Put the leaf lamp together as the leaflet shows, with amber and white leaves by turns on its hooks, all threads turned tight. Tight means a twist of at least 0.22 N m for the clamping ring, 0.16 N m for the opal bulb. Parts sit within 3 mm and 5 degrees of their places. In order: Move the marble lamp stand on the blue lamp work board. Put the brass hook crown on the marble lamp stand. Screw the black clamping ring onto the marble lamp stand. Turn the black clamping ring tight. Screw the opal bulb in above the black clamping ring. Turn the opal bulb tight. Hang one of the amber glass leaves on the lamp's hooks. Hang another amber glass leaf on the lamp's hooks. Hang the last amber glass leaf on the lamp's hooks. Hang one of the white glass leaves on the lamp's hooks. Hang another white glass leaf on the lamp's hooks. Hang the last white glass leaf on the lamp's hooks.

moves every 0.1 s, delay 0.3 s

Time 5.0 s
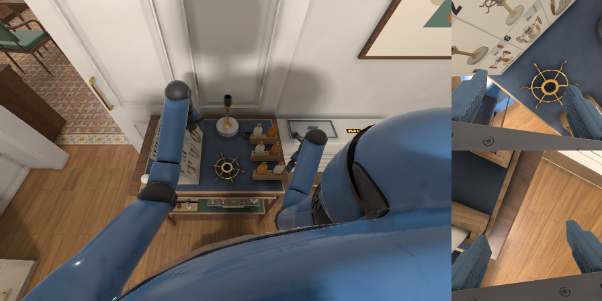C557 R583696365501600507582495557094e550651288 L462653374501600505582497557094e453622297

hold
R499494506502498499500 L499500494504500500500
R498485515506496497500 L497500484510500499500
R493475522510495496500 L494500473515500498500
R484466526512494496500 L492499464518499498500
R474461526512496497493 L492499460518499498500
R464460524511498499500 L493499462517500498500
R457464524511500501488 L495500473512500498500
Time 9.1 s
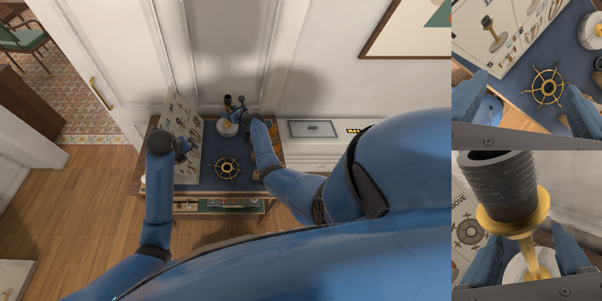C557 R498680439442542569577500564060e539639320 L458653352505591542581472552094e449646263

R500500500500500500465
R500500500
hold
hold
hold
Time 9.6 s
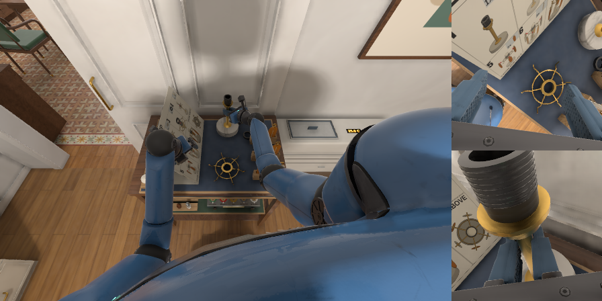C557 R498680439442542569577500564016e539639320 L458653352505591542581472552094e449646263

hold
R500494501
R500489501
R499484499
R497479494
R494475487
R492473479
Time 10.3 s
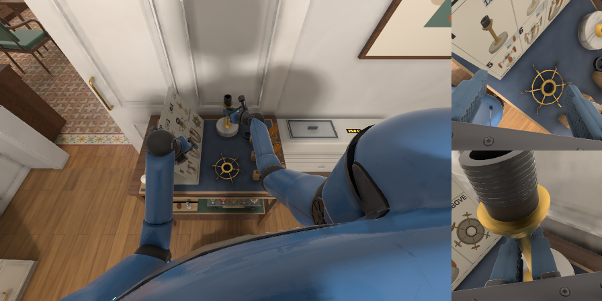C557 R498680438442543569577500564016e539639319 L458653352505591542581472552094e449646262

R490476473
R487480471
R485486470
R485489470
R487491472
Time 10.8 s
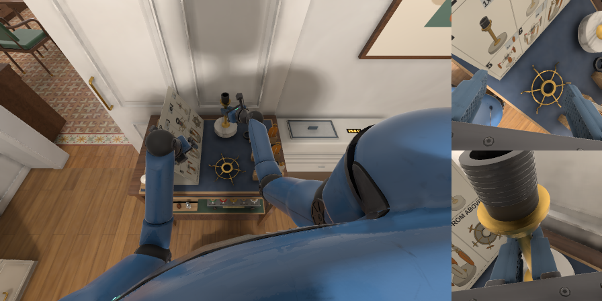C557 R495672431442544569577501564016e539643311 L458653352505591542581472552094e449646262

R488492475
R491496479
R494501484
R496507490
R498511494
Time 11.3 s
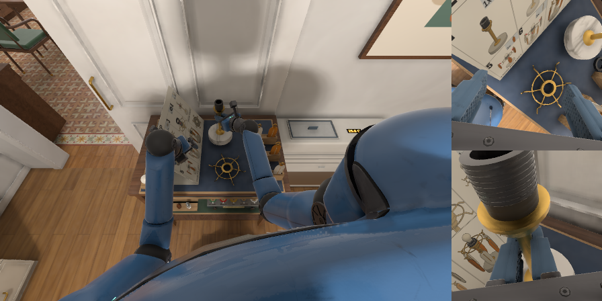C557 R487670416442544569577501564016e538648297 L458653352505591542581472552094e449646262

R501512496
R502510497
R502505498
R501501497
R501498496
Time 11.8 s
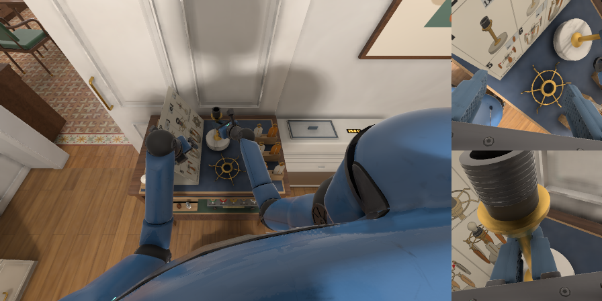C557 R485677412442542569577501564016e539649293 L458653352505591542581472552094e449646262

hold
hold
hold
R500501499500500500516
hold
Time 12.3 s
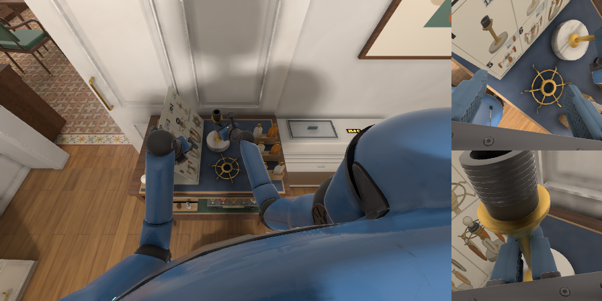C557 R485680413442542570577500564016e539649294 L458653352505591542581472552094e449646263

R500501499
hold
hold
hold
hold
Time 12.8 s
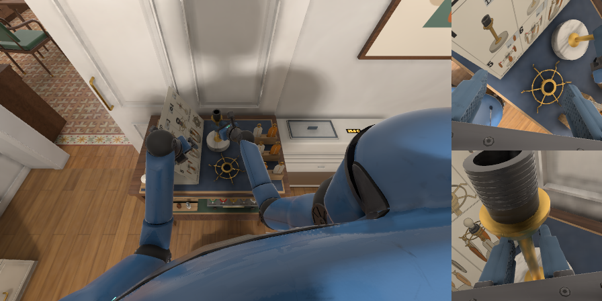C557 R485679414442541570577500564032e538649295 L458653352505591542581472552094e449646263

hold
hold
hold
R507495491 L499499490
R514489482 L498499480
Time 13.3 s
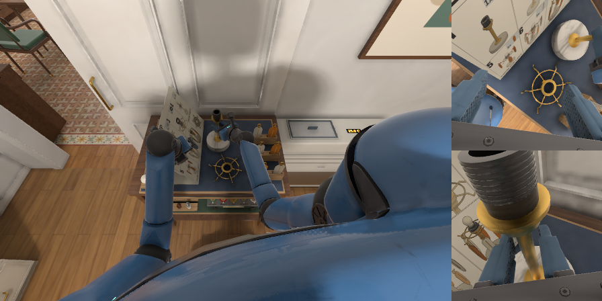C557 R485680413442542570577500564032e538649294 L458653352505591542581472552094e449646263

R522484473499500498500 L497498471
R524482468498499494500 L496498466
R515493476494496481500 L496498465
R504506487489492468500 L497498469
R500512487486490463500 L497500483
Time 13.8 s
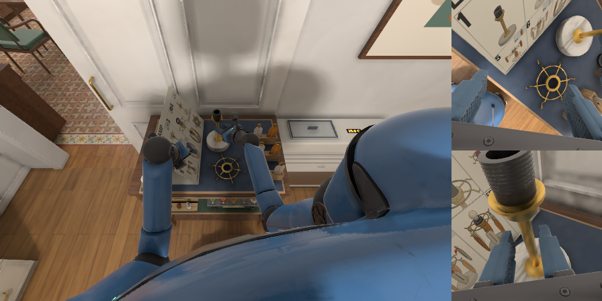C557 R491676406442543569577500564032e541651286 L458652344505591542581472552094e448648256

R499514480485490464500
R496516473486490469500
R495514470488490476500
R497508479492494486500
hold
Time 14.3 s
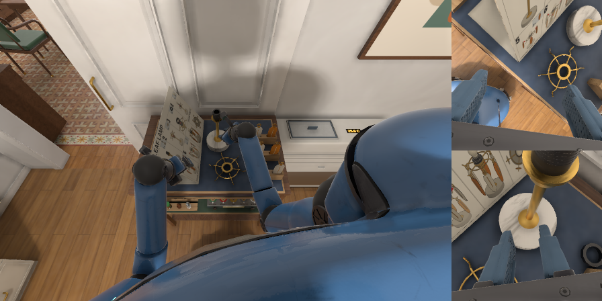C557 R495678395467579551560476576032e538650291 L456652333505591542581472552094e447650247

hold
hold
hold
hold
R499500500
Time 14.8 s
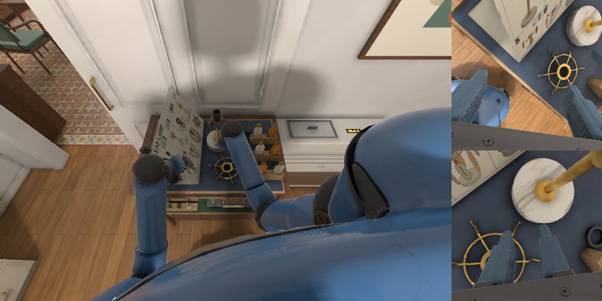C557 R494682386483590539547473584032e535650293 L456652333505591542581472552094e447650248

R499499500 L500500500
hold
hold
R500500500
hold
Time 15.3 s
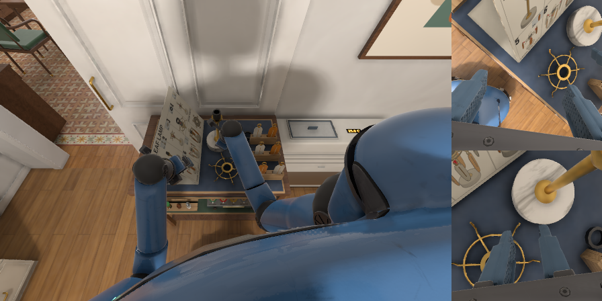C557 R494682386483591539547473584032e535650293 L456652333505591542581472552094e447650247

B499498501
B498491505
B496481510
B494472515
B492465519
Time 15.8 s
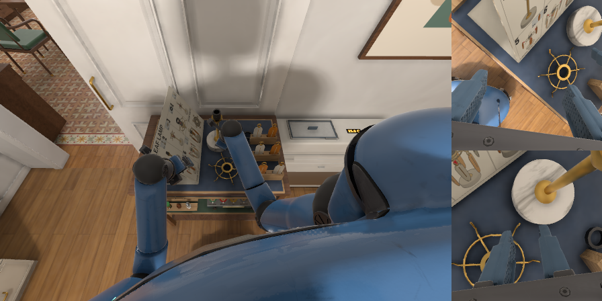C557 R494682386483591539547473584032e535650293 L456652333505591542581472552094e447650247

B491459523
B490455525
B490454525
B490456524
B491459523
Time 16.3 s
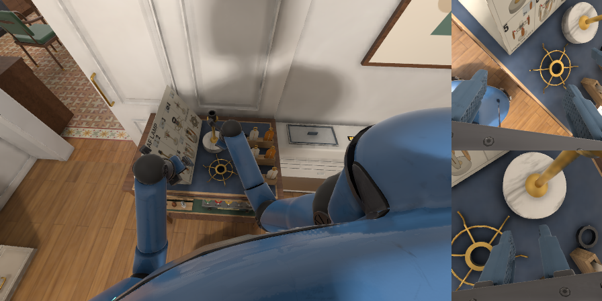C557 R493682387483591539547473584032e533650292 L456652333505591542581472552094e444650248

B492464520
B494471516
B495480511
B497490506
hold
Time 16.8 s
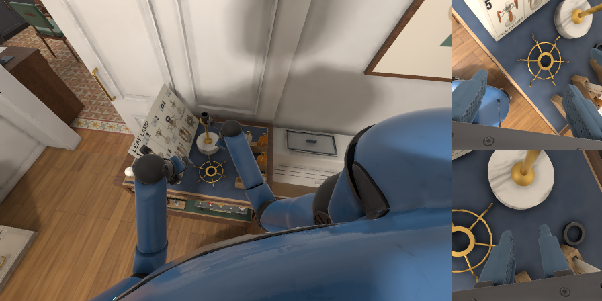C557 R493682386482590539547473584032e533650292 L456652333505591542581472552094e445650247

hold
hold
hold
hold
R502501499500500500506
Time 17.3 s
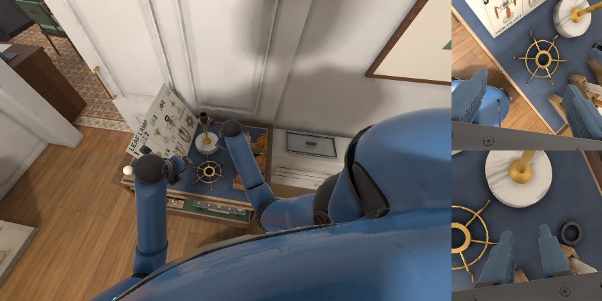C557 R494682387483591539547473584032e536650293 L456652333505591542581472552094e448650248

R498504491499499501500
R493507482497497502531
R489512473495495504500
R486515467493494506540
R486517461490494508534
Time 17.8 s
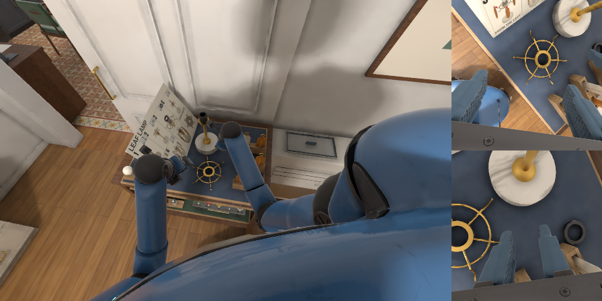C557 R492684384481591537546475585032e535650292 L456652333505591542581472552094e446650247

R487517460489493509500
R488517467491494508500
R489516476493496506500
R493510487496499504500
hold
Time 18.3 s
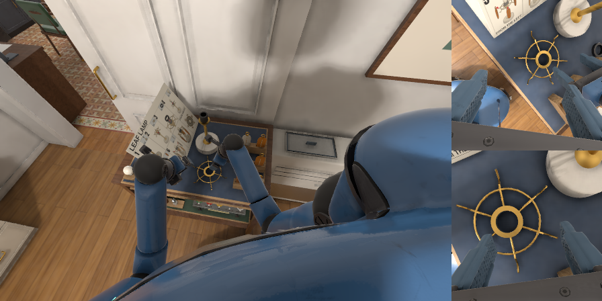C557 R486692365466592520538494592080e539651283 L456652333505591542581472552094e447650248

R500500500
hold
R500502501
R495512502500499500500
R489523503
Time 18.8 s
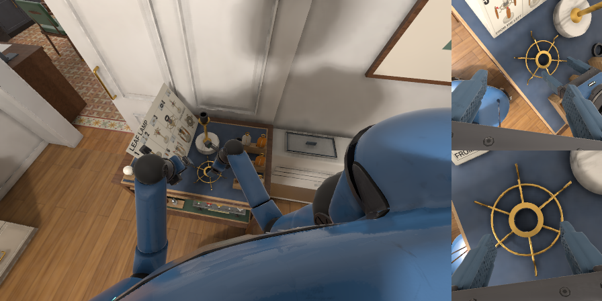C557 R483696360462591515536500593080e541652280 L456652333505591542581472552094e447650248

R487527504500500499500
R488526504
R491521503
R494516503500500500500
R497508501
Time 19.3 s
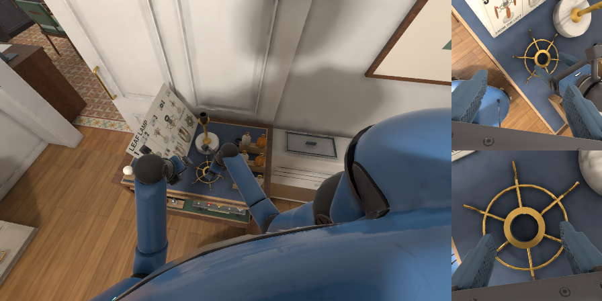C557 R479706362462591514535500593080e539652282 L456652333505591542581472552094e447650247

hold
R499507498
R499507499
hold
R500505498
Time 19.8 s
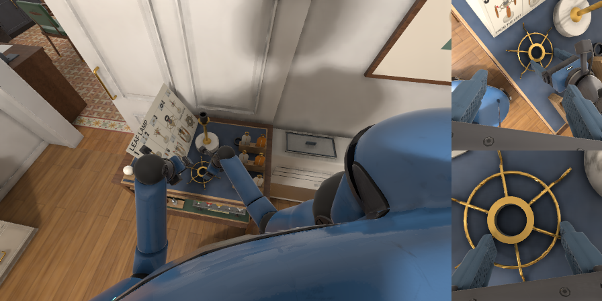C557 R476710364462591516536498593080e537651285 L456652333505591542581472552094e447650248

R503497497
R506487496
R502473496499498501500
R498467494499496500500
R494472494499494500500
R492482496500494500500
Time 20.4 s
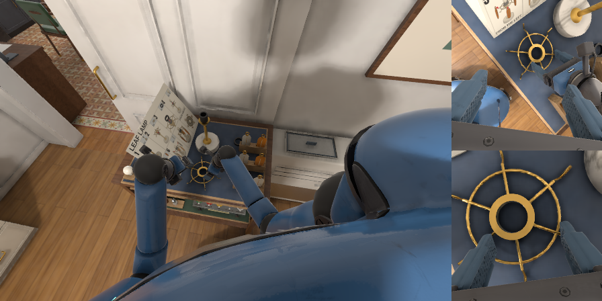C557 R478708362463592515536499593080e538651283 L456652333505591542581472552094e447650247

R495492498500496500500
R498497500
hold
hold
hold
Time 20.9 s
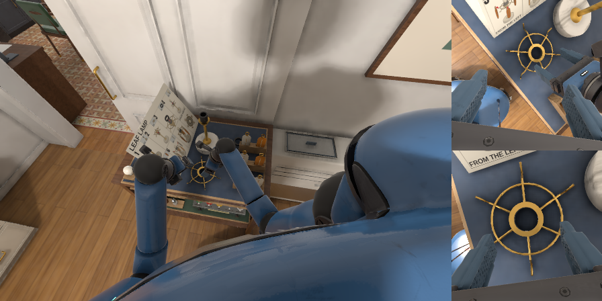C557 R475696360461592512528500596080e538651284 L456652333505591542581472552094e447650248

hold
R500500499
R500500499
hold
hold
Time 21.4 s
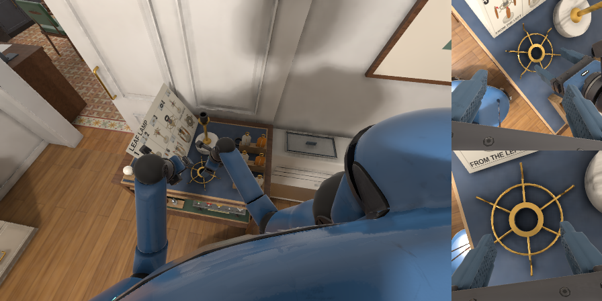C557 R475695360461591511527500596080e537651284 L456652333505591542581472552094e447650248

R495512501500502500500
R489525502500504500500
R487528503500505500500
R488526503500505500500
R491522504
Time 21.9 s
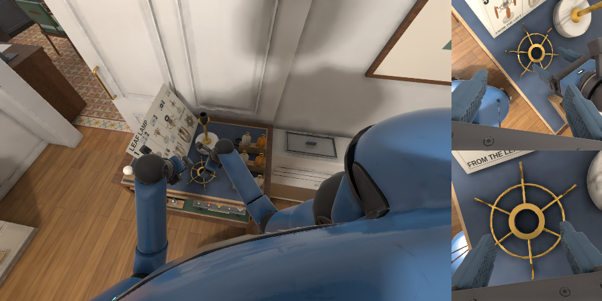C557 R474699360462592512529500596080e537651284 L456652333505591542581472552094e447650248

R493516502500501501500
R496508501
hold
hold
R501500500500500500465
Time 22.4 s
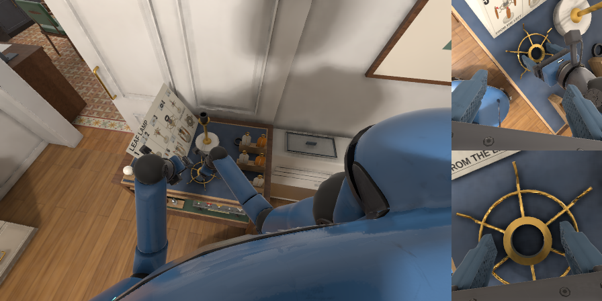C557 R469711361462591513535501594080e535651287 L456652333505591542581472552094e447650247

hold
R500500500
hold
hold
hold
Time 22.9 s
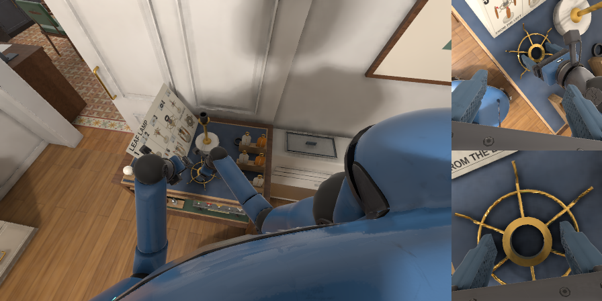C557 R469712362462591514535501594074e535651287 L456652333505591542581472552094e447650248

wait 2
R500487500
R500474501501499499500
R501462506506495496500
R501453511511491493500
R502446516514487491500
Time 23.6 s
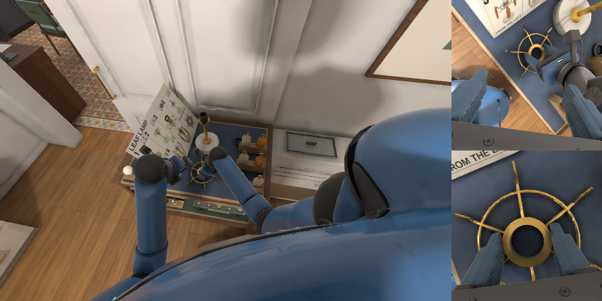C557 R469710362462591514535501594057e535651287 L456652333505591542581472552094e447650247

R502443518516485489500
R502442519516485489500
R502442519514487490500
R502444522509489493500
R501446527504492496500
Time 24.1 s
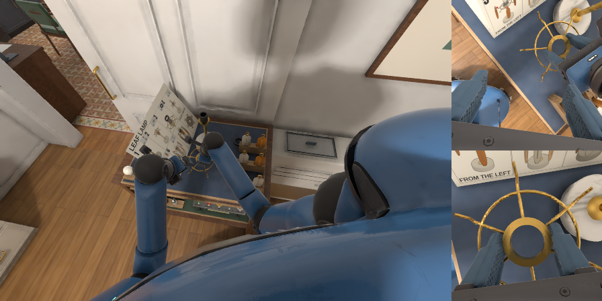C557 R469684368470592527515477596057e532650290 L456652333505591542581472552094e447650248

R501454535497497502500
R502464542490502507500
R503474548484507510500
R504483548480510511500
R504495541481510510500
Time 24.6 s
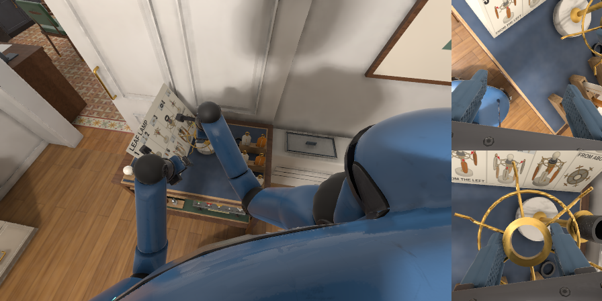C557 R470655382473591533497465594057e523644306 L456652333505591542581472552094e447650248

R504504530485509507500
R503505515492506504500
R500501504498502501500
hold
hold
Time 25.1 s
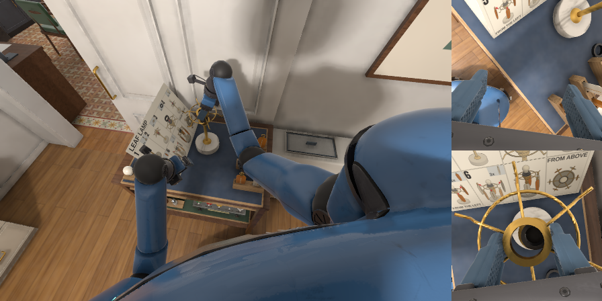C557 R472649404461592507515498599057e521627331 L456652333505591542581472552094e447650247

R500499499
hold
R500503500
R499509501
R499511500
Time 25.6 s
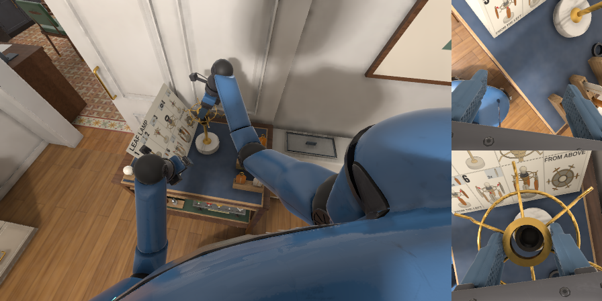C557 R472649406460591507517500599057e521626333 L456652333505591542581472552094e447650248

R499509500
R500505499
hold
hold
hold
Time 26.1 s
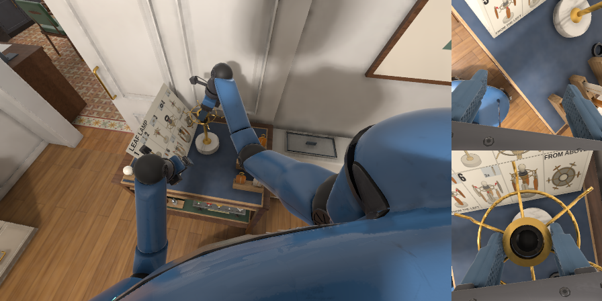C557 R471654406460591506517500599057e521627332 L456652333505591542581472552094e447650247

R500507500
R500514500
R500517499
R500515500
R501509499
